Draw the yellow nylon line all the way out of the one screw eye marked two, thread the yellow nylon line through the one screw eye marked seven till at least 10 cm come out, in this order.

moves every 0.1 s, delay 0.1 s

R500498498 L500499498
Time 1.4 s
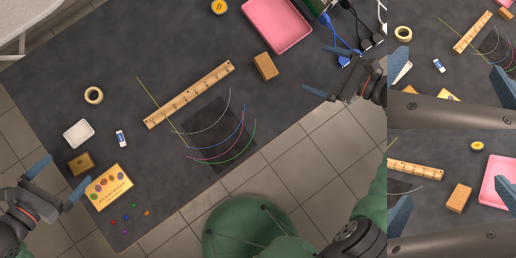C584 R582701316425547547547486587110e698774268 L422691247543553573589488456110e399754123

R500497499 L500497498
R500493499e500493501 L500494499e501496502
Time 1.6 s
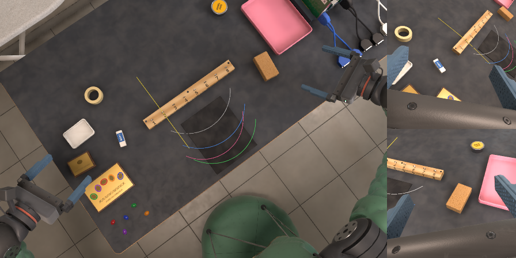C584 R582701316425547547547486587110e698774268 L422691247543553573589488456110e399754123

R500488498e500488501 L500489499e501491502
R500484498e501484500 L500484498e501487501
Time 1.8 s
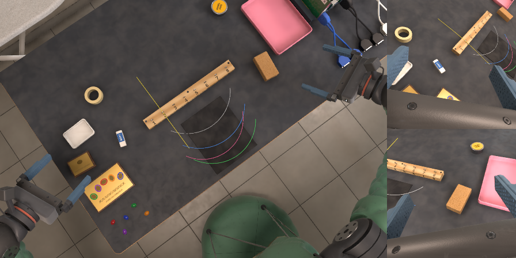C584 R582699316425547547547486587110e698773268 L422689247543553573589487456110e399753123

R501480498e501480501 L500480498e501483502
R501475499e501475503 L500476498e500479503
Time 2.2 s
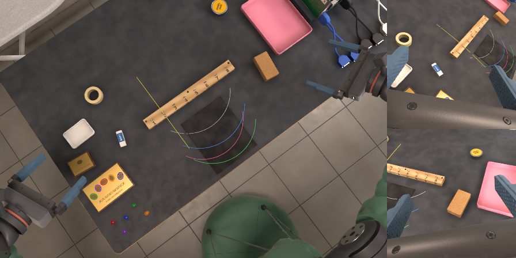C584 R582691316425547547547486587110e698765268 L422680247543553573589487456110e399745123

R500478498e500478502 L500478499e501481502
R500479498e500479500 L500479498e501481502
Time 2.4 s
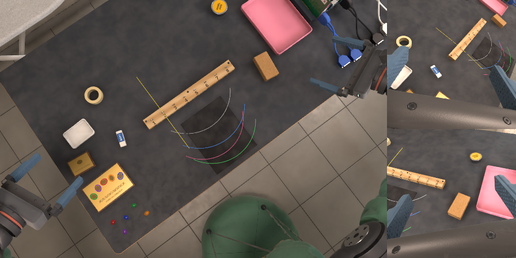C584 R582684316425547547547486587110e698757269 L422674247543553573589487456110e399738123

R500478498e501478501 L500478498e501481502
R500477499e501476502 L500477498e500480502
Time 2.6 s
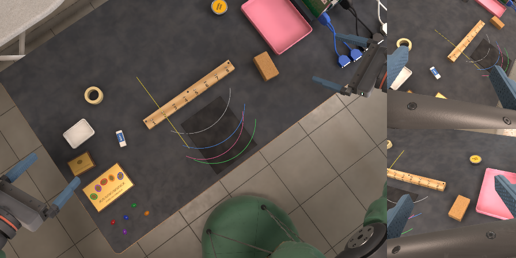C584 R582681316425547547547486587110e698755269 L422671247543554572589487456110e399735123

R500479499e500478501 L500479499e501481502
R500478498e500478501 L500479499e501481502
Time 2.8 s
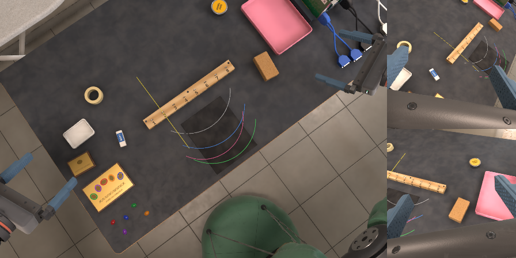C584 R582676316425547547547486587110e698750269 L422666247543553573589487456110e399731123

R500478498e500478501 L500479498e501481502
R500477498e501477501 L500478498e501480502
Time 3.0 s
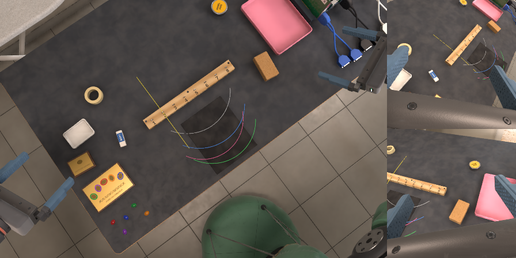C584 R582672316425547547547486587110e698746269 L422662247543553573589487456110e399726123

R500476498e501476501 L500477498e501479502
R500477498e501476501 L500477498e501479502
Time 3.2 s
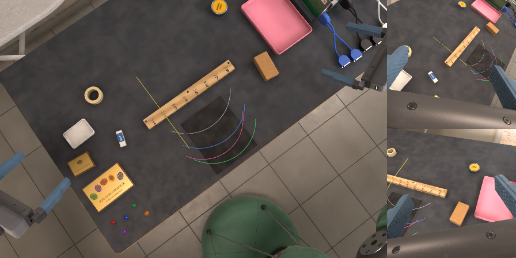C584 R582667316425547547547486587110e698741269 L422657247543553573589487456110e399722123

R500478499e501477501 L500477498e501480502
R500477499e500477501 L500477499e501480503
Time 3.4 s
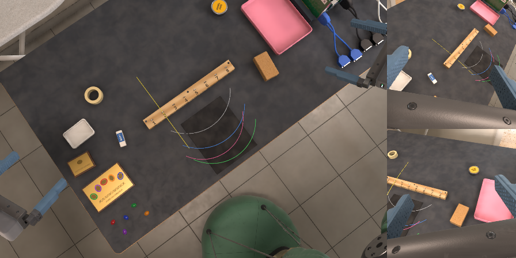C584 R582663316425547547547486587110e698736269 L422652247543553573589487456110e399717123

R501477498e500477501 L500478498e501480502
R500476498e501476502 L500477498e500479502
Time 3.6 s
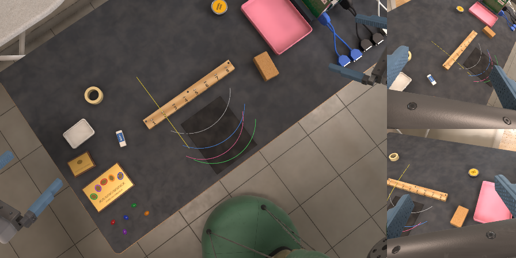C584 R582658316425547547547486587110e698732269 L422647247543553573589487456110e399712123

R500476498e501475502 L500477498e500479502
R500477498e501476502 L500477498e501480503
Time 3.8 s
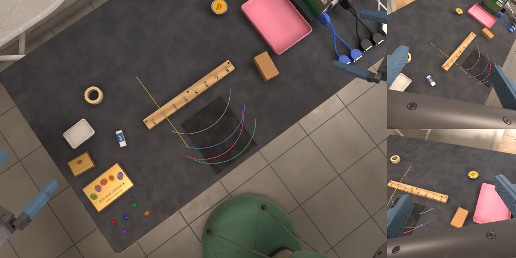C584 R582653316425547547547486587110e698727269 L422643247543553573589487456110e399707123

R500478498e500477502 L500478498e501481503
R500478498e500478501 L500479498e501481503
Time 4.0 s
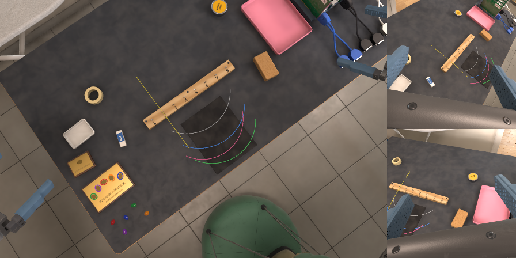C584 R582649316425547547547486587110e698722269 L422638247543553573589487456110e399703123

R500481499e500480499 L500481498e502482501
R500485498e500484497 L500486498e502485500
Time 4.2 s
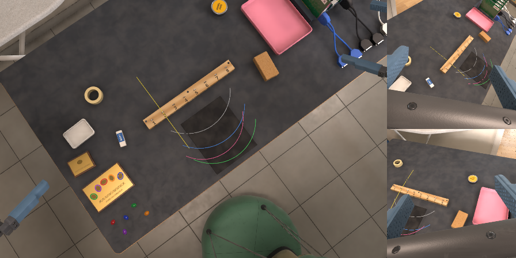C584 R582643316425547547547486587110e698716268 L422633247543553573589487456110e399696123

R500489498e501488499 L500490498e501491501
hold
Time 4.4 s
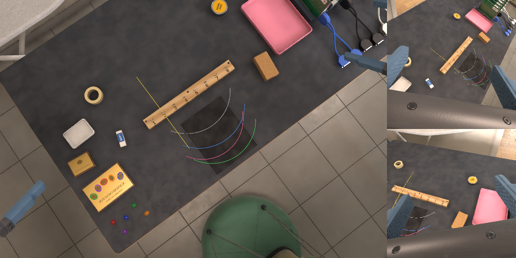C584 R582641316425547547547486587110e698714267 L422631247543553573589488456110e399694122

hold
hold
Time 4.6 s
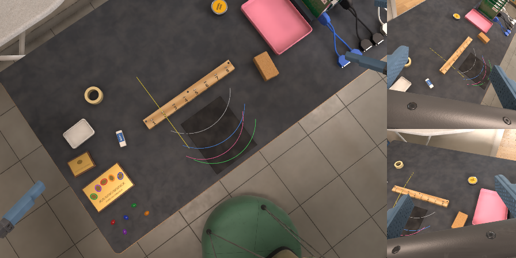C584 R582641316425547547547486587110e698714267 L422631247543553573589487456110e399694122

hold
L500498498
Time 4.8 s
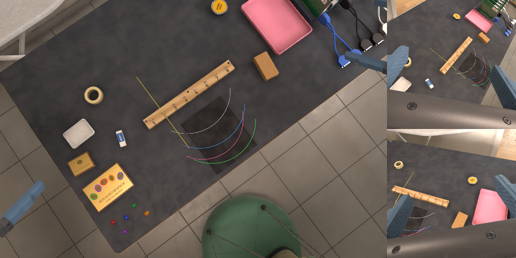C584 R582641316425547547547486587110e698714268 L422631247543553572589487456110e399694122

R501498498 L500499498
R499501499500500499500 L503504500499499500500
R497506501498500499500 L506510503498497500492
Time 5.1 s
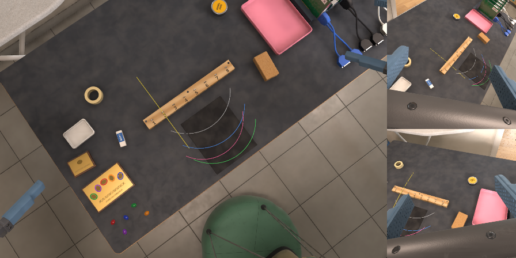C584 R582641316425547547547486587110e698714267 L422631247543553573589488456110e399694122

R495512503497500498500 L511520506497494501500
R492518505496500496500 L517530509495491501485
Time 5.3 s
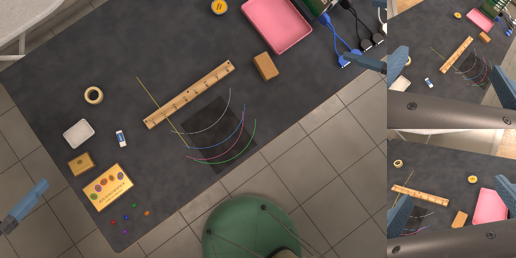C584 R581644317426548546547488587110e699714267 L424634249541555573590487459103e400695122

R489526508494500495500 L521538512494489500500
R488531510492499494500 L523543514493488500493
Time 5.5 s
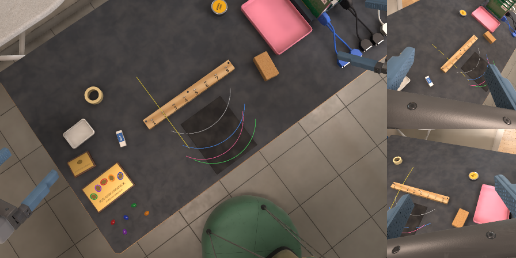C584 R580647318427551545546488588110e699713267 L427640251537558573592486464095e400696121

R487534510491499493500 L523543514493488501500e508515508
R486535511491500493500 L524544514492488501493e509516512
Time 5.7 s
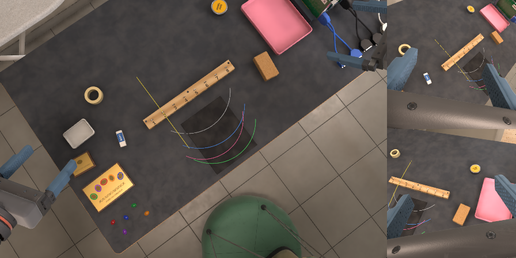C584 R577656321430559540545493589110e701710268 L433652255528563573596484476088e402701122

R486535511492500493500 L525545514492488501500
R486534510492500493500 L524543513493488501493
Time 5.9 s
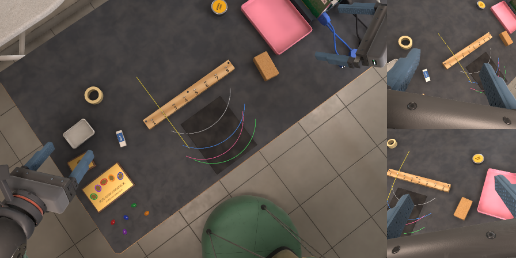C584 R574663324432564537545496589110e701709269 L437660257523566571597484484081e403703123

R486535510491500493500 L524543513493488501500
R486534510491499494500 L524543513492488501492
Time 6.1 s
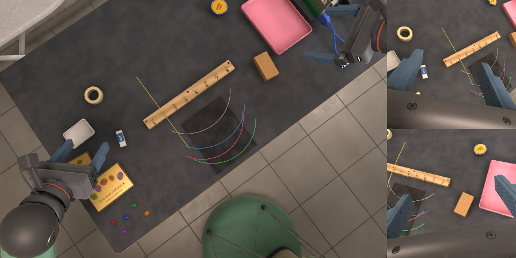C584 R571671326436569533545499589110e702705271 L443670261516570570599484493074e405706126

R486534511492499494500 L525544513492488501500
R487534511492500493500e499474519 L524544513492488501493
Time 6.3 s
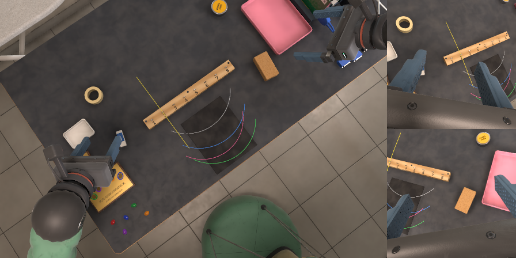C584 R568679329439574527544503590110e702702274 L448679264509574566599485503066e407709130

R487534511492500493500 L524544513492487501500
R487534510491500493500 L525543513493487501493
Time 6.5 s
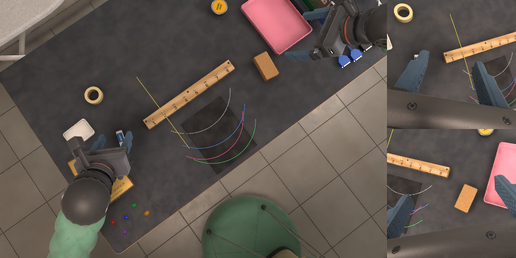C584 R565687332443579523544506589110e702697277 L453689267503578562598486513059e411712134

R487533510491499494500 L524542512493488500500
R486533510492499494500 L524543512493488500493e524521527
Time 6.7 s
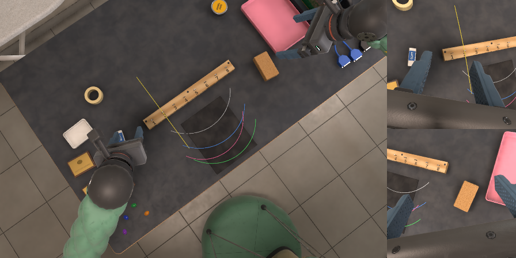C584 R562695335447583517545510589110e701691281 L459699271496582558596488524052e414716139

R486533510492500494500 L524543512492488501500e526521528
R487533510492500493500 L526543512492488501493e517509528
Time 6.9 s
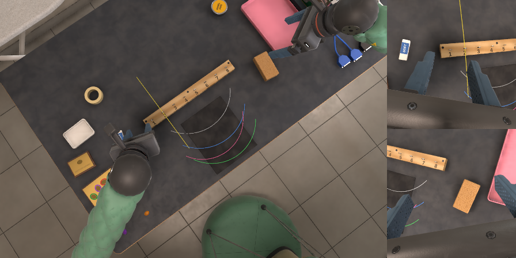C584 R559703337451587511544514588110e698688286 L464709274491585553594489533045e419721145

R487533510492500493500 L526543512493488501500e502489527
R487531510492500494500 L524542512493488501494e494476530
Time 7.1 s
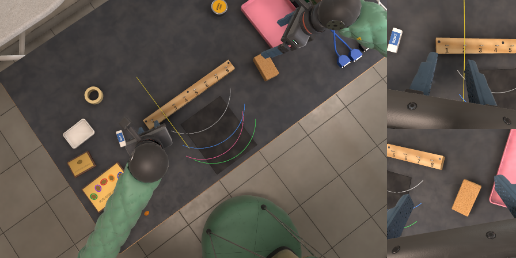C584 R556710340456590505545517587110e694689289 L469719277486588546590492542038e423723150

R489525508493499495500 L521537510493489501500e495475530
R491520505495499496500 L520533509494491500500e503485529
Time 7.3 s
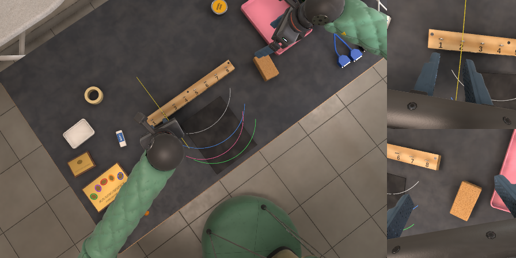C584 R553718343460592499546521586110e688694292 L475729280481590540586495550032e422719156

R494513503497500497500 L515523506496494500500e504490522
R497507501 L509513502497496500500e500488516
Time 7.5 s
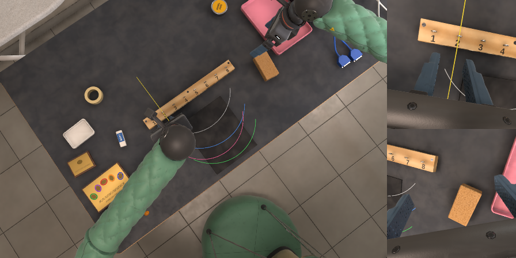C584 R551723344463593495546523586110e683697293 L479737282478591534582498557032e422715162

R498502500499500499500 L504505500e499490511
L501500499500499500497e500496505
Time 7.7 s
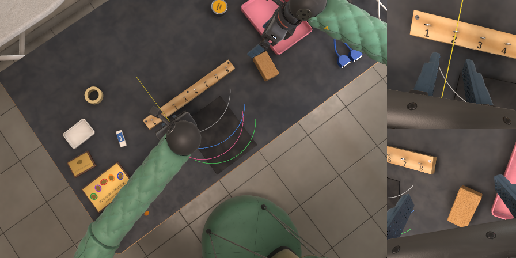C584 R550725345465593494547524585110e681699294 L481740283477592531580500560032e422712165

L500499499500500499497
L500498499
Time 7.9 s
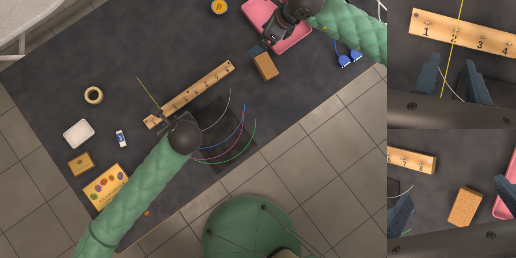C584 R550725345465593493547524585110e680699294 L481741283476592531580500560032e421711165

L500498499500500500500
hold
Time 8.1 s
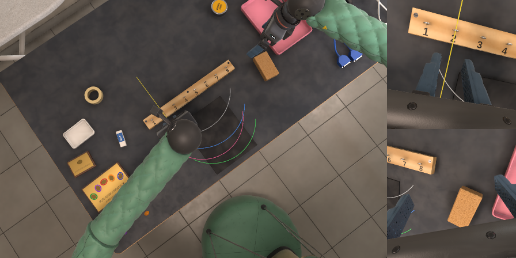C584 R550725345465593493547524585110e680699294 L481741283477592531580500560029e421711165

hold
L500499498
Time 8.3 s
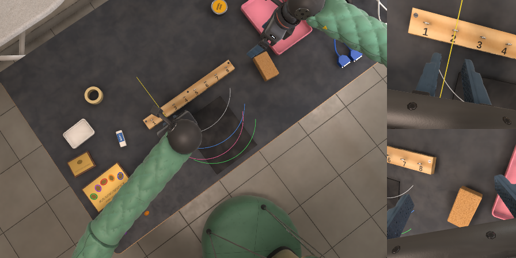C584 R550725345465593493547524585110e680699294 L481741283477592531580500560029e421711166

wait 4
R501497498 L500497498
R501496497
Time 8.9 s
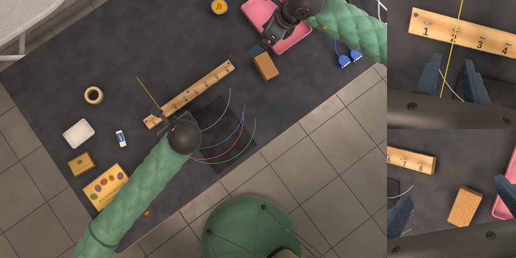C584 R550725345465593493547524585110e680699294 L481741283477592531580500560029e421711165

hold
hold
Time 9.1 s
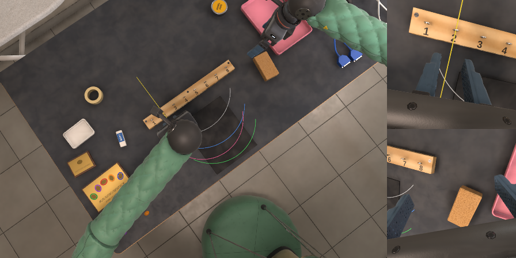C584 R550725345465593493547524585110e680699294 L481740283477592531580500560029e421711165

hold
L500504499500500500497
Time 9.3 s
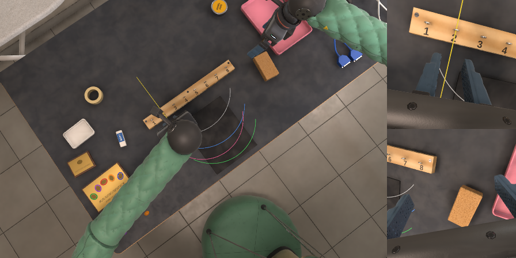C584 R550725345465593493547524585110e680699294 L481740283477592531580500560029e421711165

L500510499500500500492
L500516499500501500500
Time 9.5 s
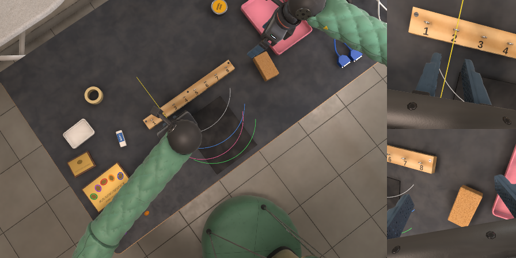C584 R550725345465593493547524585110e680699294 L481742283477592530580500560029e421711165

L500520499500501500495
L500518499
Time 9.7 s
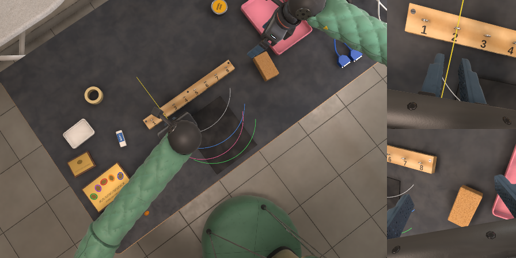C584 R550725345465593493547524585110e680699294 L481746283477592530580500560018e422713164

L500513499
L500506499
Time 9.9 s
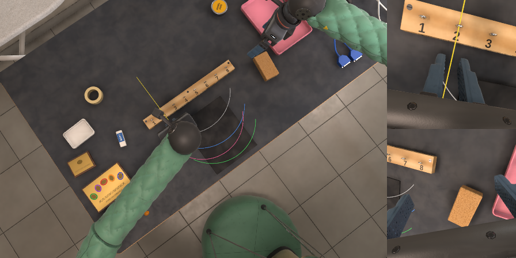C584 R550725345465593493547524585110e680699294 L481750283477592530580500560018e423714163

hold
hold
